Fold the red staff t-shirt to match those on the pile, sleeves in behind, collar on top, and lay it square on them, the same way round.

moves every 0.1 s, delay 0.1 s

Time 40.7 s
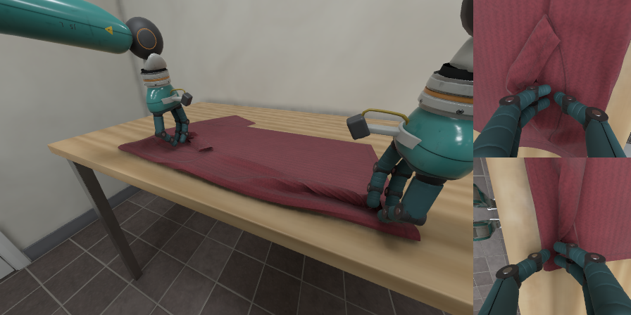C529 R555549294506599513544486589005t500488645i512511647m488510647e608477241 L457549362507599513456515412004t500511645i512490647m488489646e395480309 E526529

R500503500 L500502501
R500502500 L500503501
R500502500 L501503500
R500502501 L501502500
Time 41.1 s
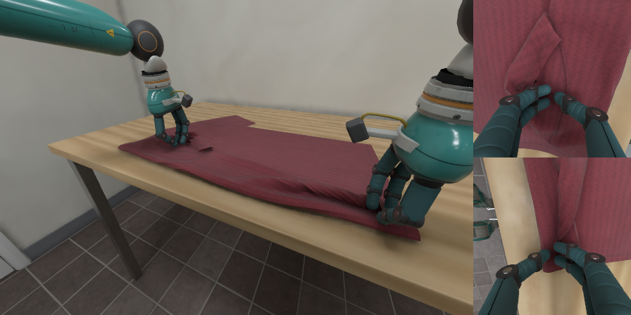C529 R555550295506599513544486589005t500488645i512511647m488510647e608478241 L457550363507599513456515412004t500511645i512490647m488489646e395480309 E526529

R500503501 L500502500
R500503500 L500503500
R500502500 L500503501
R500502500 L500502501
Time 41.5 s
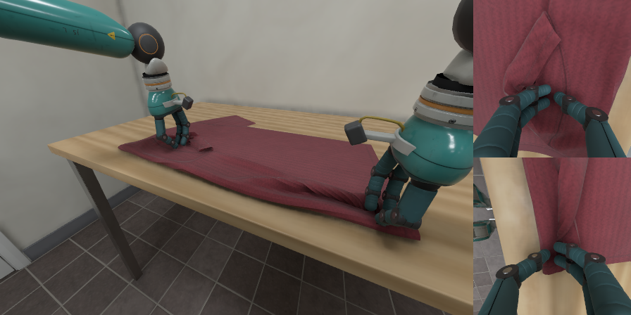C529 R555551295506599513544486589005t500488645i512511647m488510647e608478241 L457551363507599513456515412004t500511645i512490647m488489646e396481309 E526529

R500502500 L500502500
R500503500 L500503500
Lt500501500
hold
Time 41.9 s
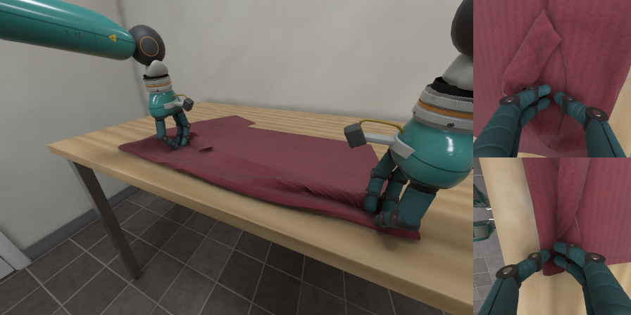C529 R555552295506599513544486589005t500488645i512511647m488510647e607479241 L457552363507599513456515412004t500511645i512490647m488489646e396482309 E526529

hold
Lt500501501
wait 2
R500502501 Lt500502501
R500503501501501500500 L500502500
hold
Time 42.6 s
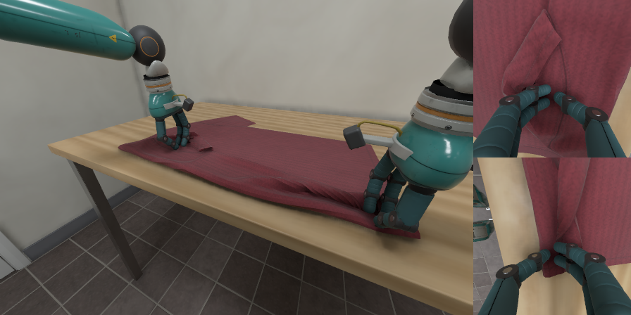C529 R555553295506599513544485589005t500488645i512511647m488510647e607479241 L457552363507599513456515412004t500511645i512490647m488489646e396482309 E526529

Rt500498500i500502500m500502500 Lt500505501i500497500m500498500
Rt500497500m500503500 L500502501499499501500
R501501502499500500500t500495500i500505500m500505500 L501502502t500507501i500496500m500496500
R501501503498500500500t500495500m500505500 L501502503498500501500t500508501i500496500
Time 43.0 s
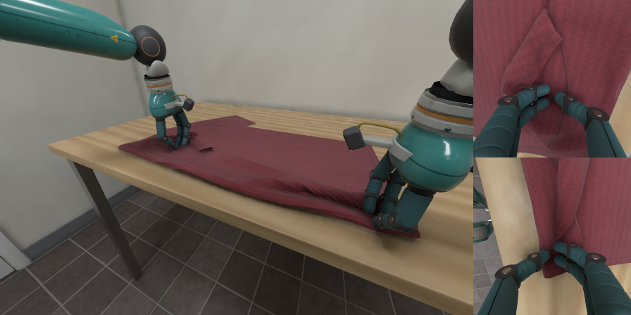C529 R555553295506599514544485588007t500488645i512511646m488511646e607479241 L457552363506599513456514411007t500513645i512488647m488488646e396482309 E526529

R501501503498500501500t500493501i500507500m500507500 L501502503497501501500t500509501i500496500m500496500
R501501503498500501500t500494501 L501502502497500501500t500509501i500496500m500496500
R502501502498500501500t500493501i500507500m500507501 L501502502498500501500t500510501i500496500m500495500
R501500502t500493501m500506501 L501502502498500501500t500510501i500496500
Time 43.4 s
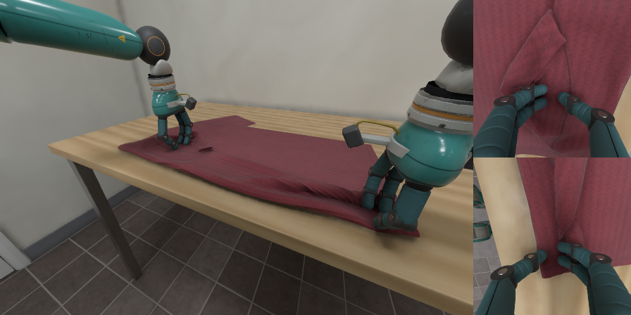C529 R555553296505599511544488589017t500483645i512517646m488517646e607479242 L458552364505599510456511411017t500518645i512484647m488484646e399482311 E526529

R501501502499500500500t500492501i500506501m500507501 L501502502t500511501i500495500m500495500
R501501502499500500500t500493501i500504501m500506501 L501503502499500501500t500510501m500496500
R501501502499500501500t500493501i500502501m500507501 L501503502499500501500t500511501i500494500m500494500
R501501502499500501500t500493501 L501503501498500501500
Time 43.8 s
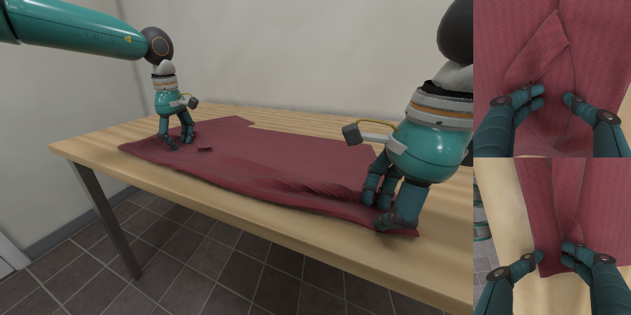C529 R556553297504600509545490589029t500477645i512522647m488522647e607479242 L458552366504600508456509411030t500526645i512479646m488479646e401483312 E526529

R501501502t500492501i500502500m500506501 L501503501t500510501i500494500m500495500
R501501502499500500500m500505500 L501503501i500496500
R501501502t500493500i500504499m500506500 L501502502t500510501i500495500m500495500
R501501502499500500500t500494500i500504500 L501503502499500501500
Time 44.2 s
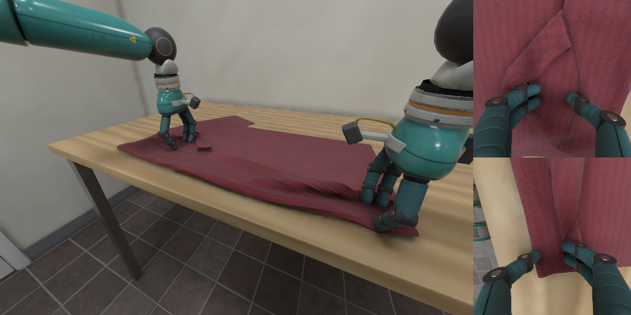C529 R556553298504600508545491589035t500473646i512523647m488527647e606479242 L459552367503600506456507410040t500531645i512474646m488474646e403484313 E526529

R501501502t500493500i500506500m500505500 L501503502t500509501i500495500m500495500
R501501502499500501500i500505500 Lt500508501
R501501502t500493501i500507500m500504500 L500503501499500500500t500509500i500495500m500495500
R501501503499500500500 L501503502
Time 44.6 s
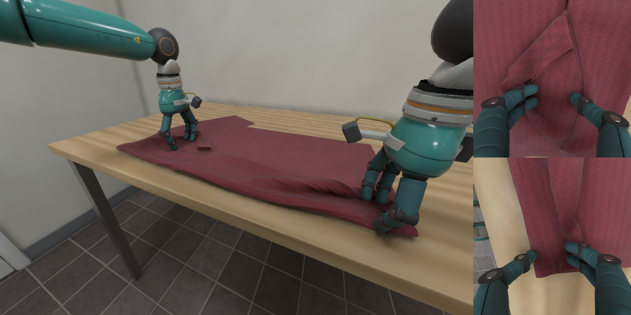C529 R557553298503600506545493589045t500467645i512528646m488531647e606480243 L459552368502600505456506410049t500536645i512470646m488470646e404484313 E526529

R501500503t500497500i500502500 L501503502t500509500i500495500m500495500
R501500503t500503499i500499500m500498500 L501502502
R501500502t500509498i500494499m500494499 L501502502t500507500i500495500m500495500
R501500502t500502500i500503501m500499500 L501502502
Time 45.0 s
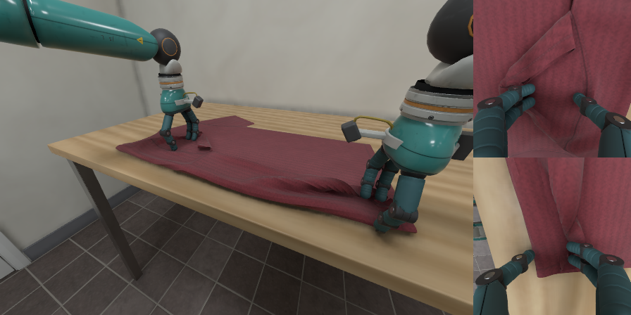C529 R557553299503600506545493589046t500467645i512529646m488531646e606480243 L460552369502600504456505410060t500542645i512465646m488465646e406484314 E526529

R501500502t500498500i500507501m500503500 L501502502500501501500t500507500i500495500m500494500
R501500502499500501500t500495501i500509501m500506501 L501502502t500505501
R501500503t500496500i500509500m500506500 L501502502499500500500t500506501i500494500m500494500
Rt500497500i500508500m500506500 L501502502
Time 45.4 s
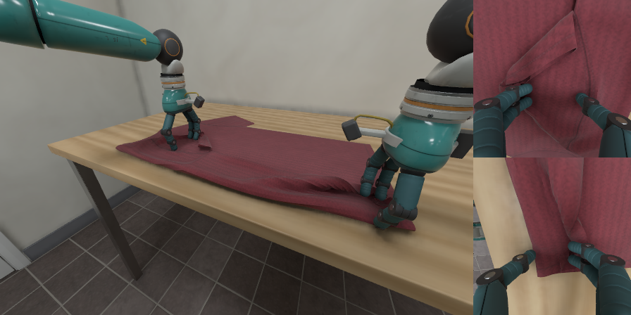C529 R558553300502600505545494589051t500466645i512533647m488534647e605480243 L460552370501600504455504411068t500546645i512461646m488461646e407484315 E526529

R500501502t500496500i500508500m500506500 L501502502t500506500i500492500m500495500
R501501502i500507500m500505500 L501502502i500493500
R501501503t500496500i500507500m500506500 L501503502t500506499i500492500m500494500
R501500502 L501502502t500505500
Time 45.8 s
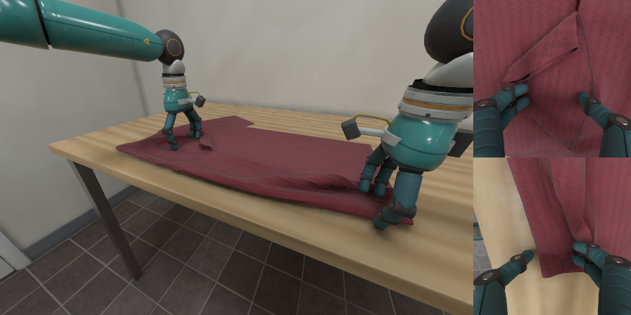C529 R558553301502600505545495589061t500462645i512541646m488540647e605480244 L461552371502600503456504410077t500550645i512454646m488456646e409485315 E526529

R501500502499500500500t500496500i500506500m500505500 L501502502t500506500i500493500m500493500
R502500502i500504500 L501502502m500494500
R501501503t500496500i500505500m500504500 L501502502t500506500i500493500m500493500
Ri500503500 L501502502500500501500
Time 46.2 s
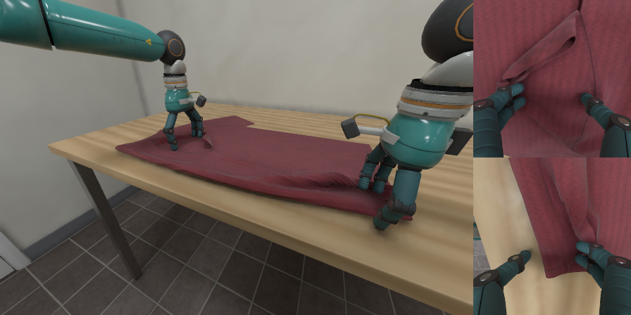C529 R558553302502600504545495589071t500458645i512545646m488545646e605480244 L461552372502600503456504410089t500554645i512447647m488449646e410485316 E526529

R501500502t500496500i500504500m500504500 L501502502t500507500m500494500
R501500502 L501502502500500500500m500496500
R501500502t500496500i500504500m500504500 L501502502t500507500i500496500m500495501
R501501502 L501502502m500496500
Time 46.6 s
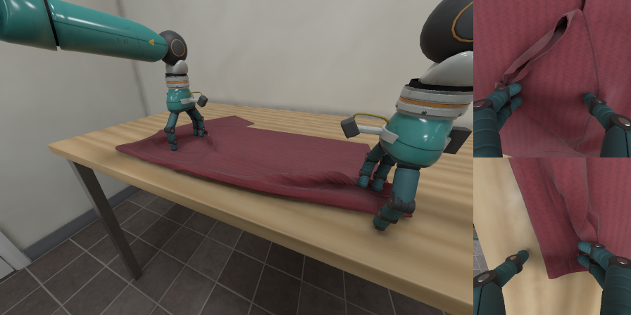C529 R559553303502600504545495589077t500454645i512548646m488548647e604480244 L462552373501600503456503410097t500558646i512444647m488444646e411485316 E526529

R501501503t500496500i500505500m500504500 L501503502t500507499i500494500m500496500
R501500502 L501503502
R501500502t500496500i500505500m500504500 L501502502t500507499i500496500m500496500
R501500502499500500500 L501502502500500500500t500505499i500499500
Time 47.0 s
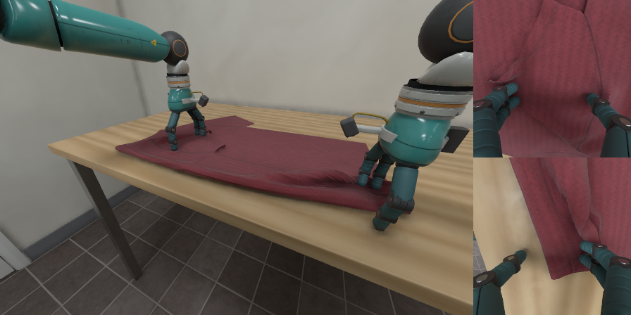C529 R559553303502600504545495589084t500451645i512551647m488551647e604480245 L462552374501600503456503410106t500563645i512439647m488441647e412485316 E526529

R501501502t500497500i500505500m500503500 L501502502t500506499i500497500m500495500
R501500502m500501500 L501502502m500497500
R501501502t500496500i500505500m500502500 L501502502500500500500t500506499i500495500m500495500
R501500503t500497500m500502500 L501502502
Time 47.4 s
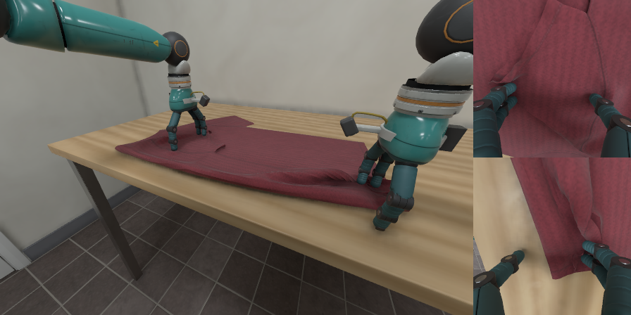C529 R559553304502600503545496589090t500448645i512555647m488554647e604480245 L463552375501600503456503410114t500568645i512437647m488436647e414486317 E526529

Rt500496500i500505499 L501502502t500505499i500494499m500495499
R501500502m500502500 L501502502t500504499i500495499m500496499
R501501502t500496500i500505499m500503500 L501502502t500505499i500493499m500495499
R501501502 L502501502t500504500i500494499m500497500
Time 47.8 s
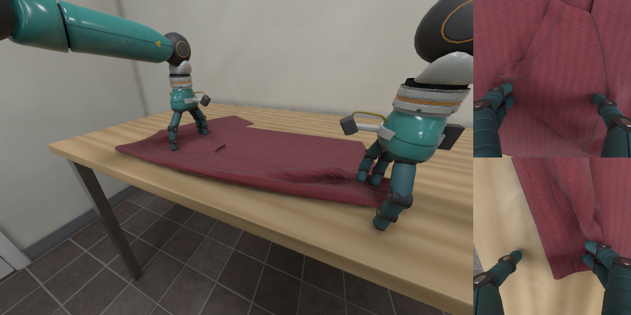C529 R560553305502600503545496589097t500443645i512559646m488556647e603480246 L463552376501600502456503410125t500573644i512430646m488431646e415486317 E526529

R501500502t500496500i500505500m500503500 L502501502i500494500
R501500502m500503500 L501501503t500501501i500495500m500498501
R501500502 Lt500498502i500500501
Rm500501500 L500501502500500500500t500496503i500503501
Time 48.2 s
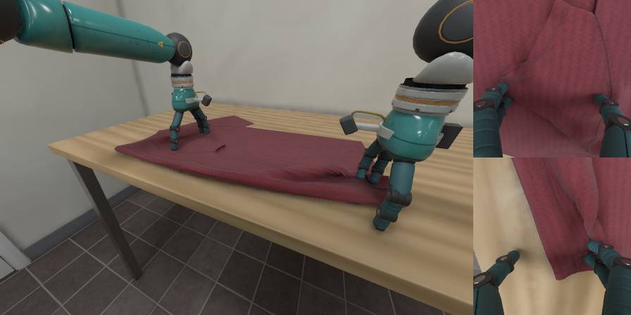C529 R560553306502600503545496589104t500440645i512563646m488559647e603480246 L464552377501600502456503410126t500576644i512424646m488427646e417486318 E526529

Ri500500501 L500501501t500495503
Ri500499500 Lt500495502
Lt500495502
Ri500498500 Li500502500
hold
R500501501
R500502501i500499500
Ri500499500
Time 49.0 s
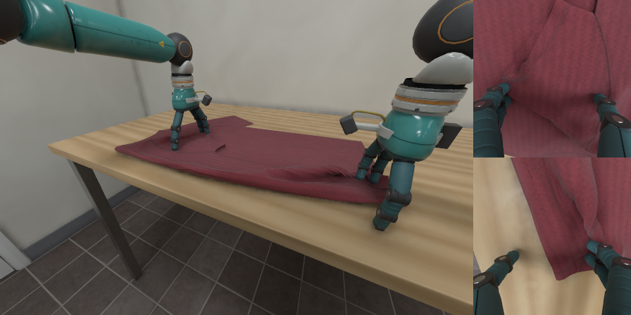C529 R560553306502600503545496589104t500439645i512561647m488560647e603480246 L464552377501600502456502410126t500574646i512428646m488427647e417486318 E526529

Ri500499500
Ri500499500
Ri500499500 Lt500496501
Li500501501
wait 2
Li500501501
R500500500499500501500
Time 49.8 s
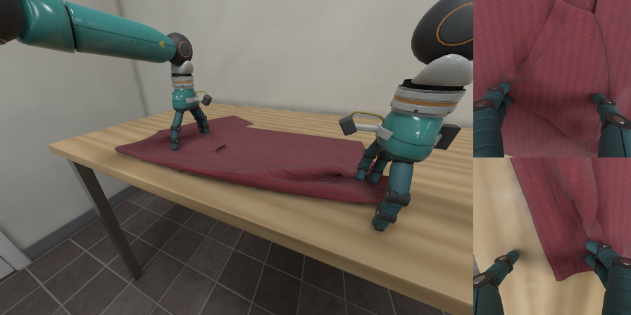C529 R560553306502600503545496589103t500439645i512559647m488560647e603480246 L464552377501600502456502410126t500574646i512428647m488427647e417486318 E526529

R500498500
R500495501
R500491501
R500488501499500501500
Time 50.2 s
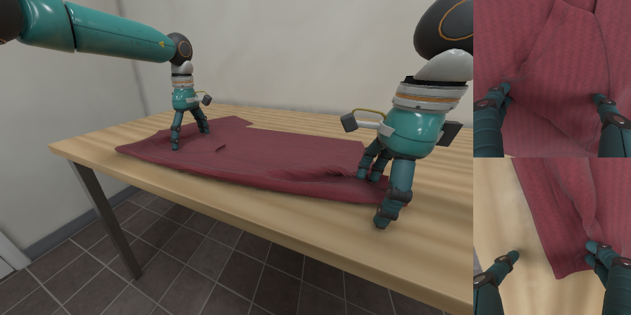C529 R560552306501600503545497589103t500439645i512559647m488560647e603480246 L464552377501600502456502410126t500574646i512428647m488427647e417486318 E526529

R500486501 Lt500497501
R500484502498500501500t500501500 Li500500499
R501484501t500507501i500495501m500495501
R501486502t500504500i500496500m500496500
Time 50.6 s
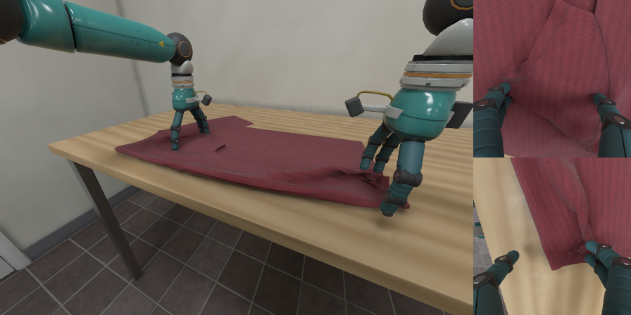C529 R560544306500600501545500589101t500441646i512559647m488559647e603476246 L464552377501600502456502410126t500574645i512428647m488427647e417486318 E526529

R502488502499500501500t500504500i500496500m500496500
R503489503i500498500
R505490505t500514501i500489501m500490501
R508491507t500502500i500496500m500496500e499491502
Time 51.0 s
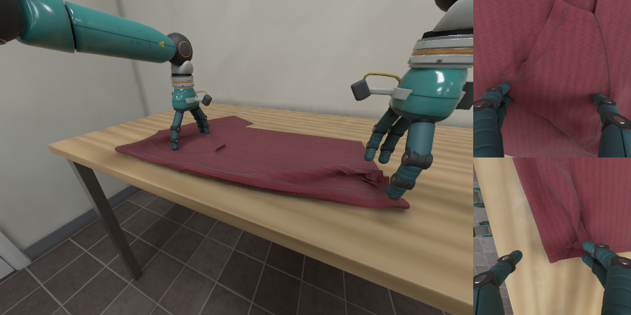C529 R561540307499600500545501590093t500445646i512555647m488555647e604475246 L464552377501600502456502410126t500574645i512427646m488427647e417486318 E526529

R511491509t500501500i500496500m500496500
R512492511t500498499i500497499m500497499 Li500500501
R513494512
R514495512t500503500i500496500m500496500
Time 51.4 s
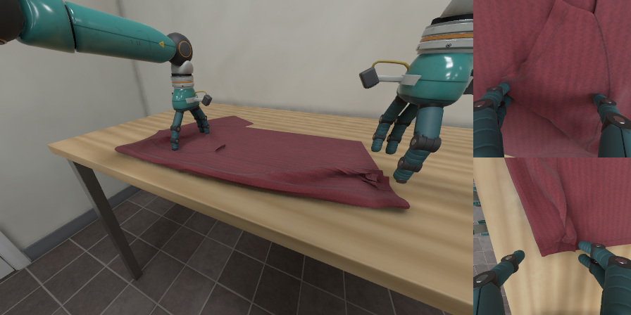C529 R566536311499600500545501590083t500448646i512548647m488549647e603472247 L464552377501600502456502410126t500574645i512427646m488427647e417486318 E526529

R513496511500500499500t500504500i500496500m500496500
R511497510t500505500i500495500m500495500
R508499508m500495500
R506500505t500503500i500497500
